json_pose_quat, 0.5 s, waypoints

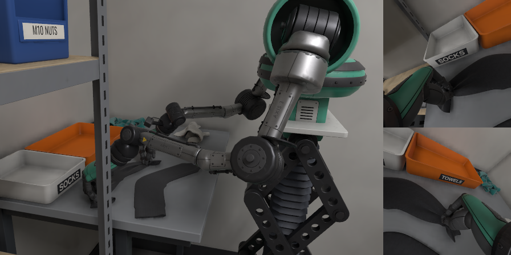R 477 -40 17, 6 11 -99, 89 -46 0, 0, tips 16 41 125, 22 47 125, 7 50 126, -12 47 122, -28 49 109. L 516 220 16, 4 -12 -99, -95 -30 0, 0, tips 15 -36 125, 22 -50 126, 2 -49 124, -12 -47 122, -27 -49 109. Base. Camera 106 942 470, 20 -94 -29, -97 -22 5
{"right": {"position": [0.477, -0.040, 0.017], "rotation": [0.033, -0.854, -0.517, -0.055], "gripper": 0.000, "thumb": [0.016, 0.041, 0.125], "index": [0.022, 0.047, 0.125], "middle": [0.007, 0.050, 0.126], "ring": [-0.012, 0.047, 0.122], "little": [-0.028, 0.049, 0.109]}, "left": {"position": [0.516, 0.220, 0.016], "rotation": [0.037, 0.805, -0.590, 0.054], "gripper": 0.000, "thumb": [0.015, -0.036, 0.125], "index": [0.022, -0.050, 0.126], "middle": [0.002, -0.049, 0.124], "ring": [-0.012, -0.047, 0.122], "little": [-0.027, -0.049, 0.109]}, "base": [0.000, 0.000, 0.000]}

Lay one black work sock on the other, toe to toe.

{"right": {"position": [0.473, -0.040, 0.050], "rotation": [0.034, -0.854, -0.517, -0.054], "gripper": 0.001, "thumb": [0.020, 0.080, 0.102], "index": [0.018, 0.028, 0.115], "middle": [0.005, 0.039, 0.119], "little": [-0.027, 0.050, 0.109]}, "left": {"position": [0.510, 0.220, 0.048], "rotation": [0.038, 0.805, -0.589, 0.052], "gripper": 0.001, "thumb": [0.020, -0.076, 0.103], "index": [0.018, -0.028, 0.115], "middle": [0.004, -0.041, 0.120], "little": [-0.027, -0.050, 0.109]}}
